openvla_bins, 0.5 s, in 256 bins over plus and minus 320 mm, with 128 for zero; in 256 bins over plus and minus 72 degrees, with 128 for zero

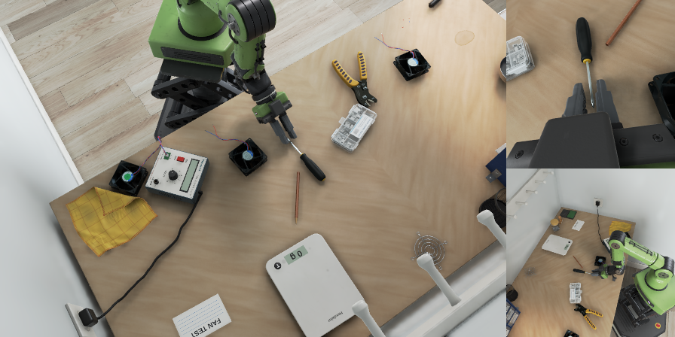R 100 -90 1258, 49 83 28, -81 55 -21, 18. Camera 1148, -3 -40 -92

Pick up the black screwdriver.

128 129 130 126 130 128 49
